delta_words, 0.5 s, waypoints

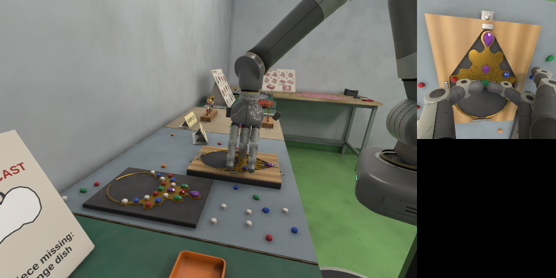R 125 288 683, -2 100 -8, -21 -9 -97, 6, tips 0 -18 158, 30 101 173, 0 11 160, -30 100 173. Base. Camera 1134, 2 33 94, 100 -5 0

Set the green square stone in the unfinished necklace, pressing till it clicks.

R left 1 down 19 near 1 tipaway 0 close 6t500504498i500500500m500494497r500500500 B500500500
